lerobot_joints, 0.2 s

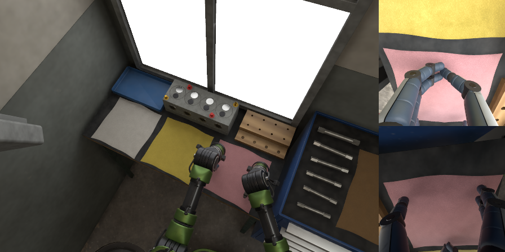R joints -30 6 95 -27 -72 -136, 518 -23 31, 0 0 -100, -98 21 0, 126, tips 0 -75 145, 12 74 146, -12 74 146. L joints -7 4 98 7 -63 169, 555 153 29, 0 0 -100, 96 -28 0, 0, tips 0 5 145, 12 -4 147, -12 -4 146. Torso joints 648. Base. Camera 155 71 1247, 40 18 -90, 26 -96 -7
{"right_j1.pos": -30.0, "right_j2.pos": 6.4, "right_j3.pos": 95.3, "right_j4.pos": -27.0, "right_j5.pos": -71.5, "right_j6.pos": -136.3, "right_grip.pos": 100, "right_thumb_x.pos": 0.0, "right_thumb_y.pos": -75.3, "right_thumb_z.pos": 145.4, "right_index_x.pos": 11.5, "right_index_y.pos": 74.4, "right_index_z.pos": 146.4, "right_middle_x.pos": -11.5, "right_middle_y.pos": 74.0, "right_middle_z.pos": 146.3, "left_j1.pos": -6.7, "left_j2.pos": 4.3, "left_j3.pos": 97.8, "left_j4.pos": 7.0, "left_j5.pos": -62.5, "left_j6.pos": 169.5, "left_grip.pos": 0, "left_thumb_x.pos": 0.0, "left_thumb_y.pos": 4.7, "left_thumb_z.pos": 145.1, "left_index_x.pos": 11.5, "left_index_y.pos": -3.9, "left_index_z.pos": 146.5, "left_middle_x.pos": -11.5, "left_middle_y.pos": -3.9, "left_middle_z.pos": 146.2, "t1.pos": 648.3, "forward.pos": 0.0, "left.pos": 0.0, "turn_left.pos": 0.0}

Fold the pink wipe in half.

{"right_j1.pos": -30.0, "right_j2.pos": 6.4, "right_j3.pos": 95.3, "right_j4.pos": -27.0, "right_j5.pos": -71.5, "right_j6.pos": -136.3, "right_grip.pos": 94, "right_thumb_x.pos": 0.0, "right_thumb_y.pos": -66.8, "right_thumb_z.pos": 145.4, "right_index_x.pos": 11.5, "right_index_y.pos": 65.3, "right_index_z.pos": 146.4, "right_middle_x.pos": -11.5, "right_middle_y.pos": 64.5, "right_middle_z.pos": 146.3, "left_j1.pos": -6.7, "left_j2.pos": 4.3, "left_j3.pos": 97.8, "left_j4.pos": 7.0, "left_j5.pos": -62.5, "left_j6.pos": 169.5, "left_grip.pos": 0, "left_thumb_x.pos": 0.0, "left_thumb_y.pos": 11.2, "left_thumb_z.pos": 146.6, "left_index_x.pos": 11.5, "left_index_y.pos": -10.4, "left_index_z.pos": 148.0, "left_middle_x.pos": -11.5, "left_middle_y.pos": -10.4, "left_middle_z.pos": 147.7, "t1.pos": 648.3, "forward.pos": 0.0, "left.pos": 0.1, "turn_left.pos": 0.0}
